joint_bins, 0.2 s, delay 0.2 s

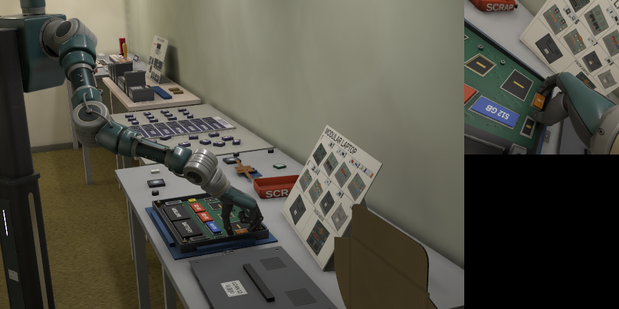R joints -42 39 62 54 86 -49 -53, 62 -741 30, 0 0 -100, 82 -58 0, 40, tips 15 18 124, 24 75 125, 7 71 125, -10 40 62, -22 40 56. Torso joints 813. Base. Camera -1223 -1694 704, 77 58 -28, 59 -80 -4

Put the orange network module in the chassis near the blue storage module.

125 128 129 132 127 127 132 100 128 134 128 128 125 128 128 121 128 128 128 130 129 127 128 128 128 128 128
